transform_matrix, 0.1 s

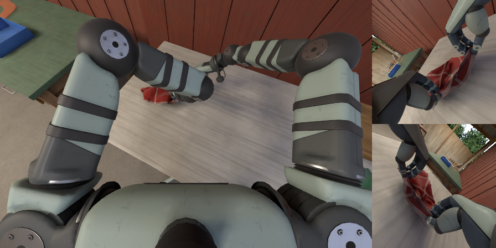R 597 -62 876, -5 10 -99, 44 89 7, 0, tips 15 36 102, 18 48 105, 4 47 105, -11 43 102. L 509 28 875, 11 -3 -99, -79 -60 -7, 0, tips 13 -36 102, 17 -48 105, 4 -48 104, -10 -44 102. Base. Head 0 64. Camera 118 -1 1401, 44 0 -90, 0 -100 0
right matrix: -0.894 0.445 -0.052 0.597 0.438 0.893 0.104 -0.062 0.093 0.070 -0.993 0.876; gripper: 0.000; thumb: 0.015 0.036 0.102; index: 0.018 0.048 0.105; middle: 0.004 0.047 0.105; ring: -0.011 0.043 0.102
left matrix: 0.596 -0.795 0.112 0.509 -0.798 -0.603 -0.029 0.028 0.091 -0.072 -0.993 0.875; gripper: 0.000; thumb: 0.013 -0.036 0.102; index: 0.017 -0.048 0.105; middle: 0.004 -0.048 0.104; ring: -0.010 -0.044 0.102
base: 0.000 0.000 0.000
head: 0.001 1.115

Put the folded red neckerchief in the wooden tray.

right matrix: -0.890 0.453 -0.052 0.600 0.446 0.889 0.106 -0.060 0.094 0.071 -0.993 0.883; thumb: 0.015 0.046 0.098; index: 0.017 0.040 0.101; middle: 0.004 0.044 0.103
left matrix: 0.589 -0.799 0.120 0.511 -0.803 -0.596 -0.029 0.030 0.095 -0.079 -0.992 0.883; thumb: 0.014 -0.046 0.098; index: 0.017 -0.041 0.102; middle: 0.004 -0.046 0.103
head: 0.001 1.114
